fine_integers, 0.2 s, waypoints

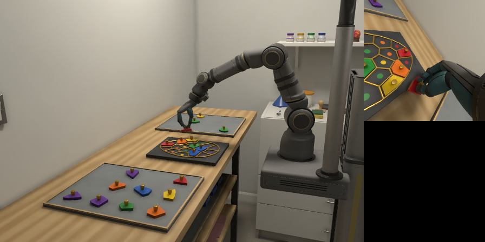R 528 22 77, -11 3 -99, 94 32 -9, 4, tips 13 29 104, 20 47 105, 6 46 105. Base. Camera 29 1360 512, 35 -90 -28, -93 -36 -2
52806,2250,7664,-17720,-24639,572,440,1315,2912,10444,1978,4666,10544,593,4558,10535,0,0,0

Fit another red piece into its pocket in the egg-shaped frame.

54095,7436,7715,-21813,-20860,896,0,1388,4033,10082,1936,4202,10382,528,4022,10263,19,13,8
